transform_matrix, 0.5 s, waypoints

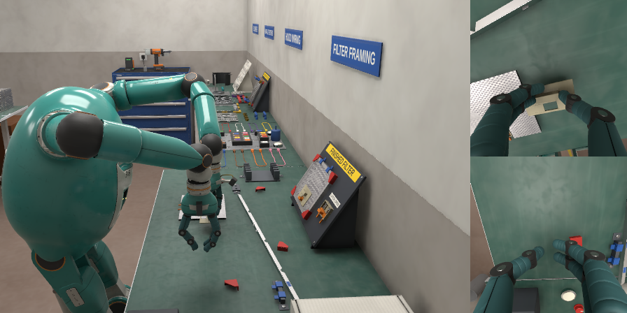R 384 -353 115, 0 0 -100, 100 1 0, 13, tips 0 -15 146, 12 14 146, -12 15 146. L 417 -32 54, 0 -1 -100, -33 -95 1, 27, tips 0 24 145, 12 -14 145, -12 -27 147. Base. Camera 409 -1377 676, 6 95 -30, 100 -6 0
right matrix: -0.013 1.000 0.004 0.384 1.000 0.013 0.004 -0.353 0.004 0.004 -1.000 0.115; gripper: 0.013; thumb: 0.000 -0.015 0.146; index: 0.012 0.014 0.146; middle: -0.012 0.015 0.146
left matrix: 0.945 -0.326 -0.001 0.417 -0.326 -0.945 -0.007 -0.032 0.002 0.007 -1.000 0.054; gripper: 0.027; thumb: 0.000 0.024 0.145; index: 0.012 -0.014 0.145; middle: -0.012 -0.027 0.147
base: 0.000 0.000 0.000

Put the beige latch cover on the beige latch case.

right matrix: -0.013 1.000 0.004 0.383 1.000 0.013 0.003 -0.353 0.003 0.004 -1.000 0.115; thumb: 0.000 -0.015 0.145; middle: -0.012 0.014 0.146
left matrix: 0.964 -0.266 -0.006 0.359 -0.266 -0.964 0.000 0.072 -0.006 0.001 -1.000 0.059; gripper: 0.010; thumb: 0.000 0.012 0.141; index: 0.012 -0.012 0.143; middle: -0.012 -0.010 0.143
